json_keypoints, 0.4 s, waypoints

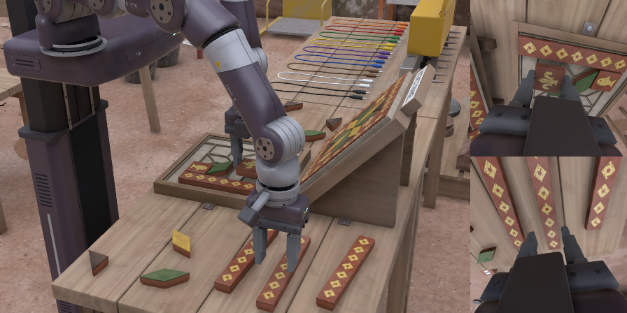R 550 -352 64, -1 0 -100, 100 0 -1, 47. L 385 -61 75, 0 0 -100, -100 -1 0, 48. Base. Camera 848 -1184 711, -36 81 -45, 92 39 -3
{"right": {"points": [551.6, -351.8, 183.6, 516.9, -352.0, 64.0, 583.5, -352.0, 63.2]}, "left": {"points": [384.5, -61.6, 195.4, 350.9, -61.4, 75.2, 419.0, -61.0, 75.5]}, "base": [0.0, 0.0, 0.000]}

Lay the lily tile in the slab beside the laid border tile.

{"right": {"points": [552.7, -334.5, 170.1, 518.6, -333.8, 50.3, 585.2, -333.7, 49.9]}, "left": {"points": [387.2, -61.8, 187.5, 357.0, -61.7, 67.8, 415.2, -60.9, 67.2]}, "base": [-0.1, -0.1, 0.000]}
